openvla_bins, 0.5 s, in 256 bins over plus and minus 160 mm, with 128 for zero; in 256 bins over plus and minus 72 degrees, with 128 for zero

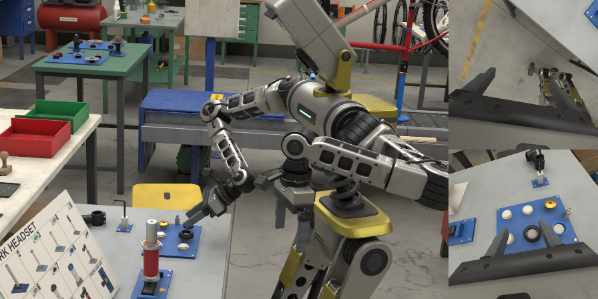R -107 211 2071, -80 56 22, 5 -31 95, 63. L 143 184 1472, -5 95 31, -29 -31 90, 110. Base. Camera 1662, 5 -95 -31

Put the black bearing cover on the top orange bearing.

126 138 140 128 129 128 147 128 128 128 128 128 128 255 128 128 128
